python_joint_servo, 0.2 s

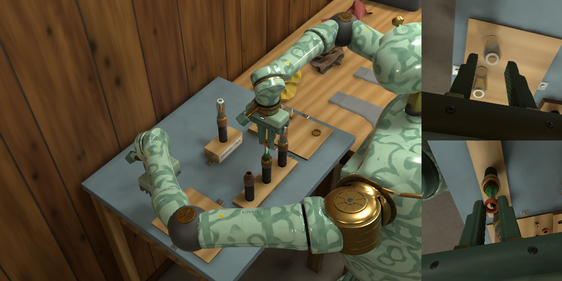R joints 105 14 -96 100 -115 102 -36, 420 -3 174, 1 0 -100, 100 -1 1, 17. L joints 86 39 -84 74 116 -105 67, 569 275 90, 0 0 -100, -2 -100 0, 36. Torso joints 351. Base. Camera -116 784 1097, 50 -52 -69, -77 -63 -8
right.servo_j([1.828, 0.239, -1.675, 1.745, -2.005, 1.783, -0.622])
right.gripper.move(0.017)
left.servo_j([1.500, 0.680, -1.475, 1.292, 2.020, -1.833, 1.166])
left.gripper.move(0.036)
torso.move(0.351)
base.move(0.000, 0.000, 0.000)

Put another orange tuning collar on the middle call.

right.servo_j([1.820, 0.238, -1.679, 1.746, -2.011, 1.776, -0.616])
right.gripper.move(0.000)
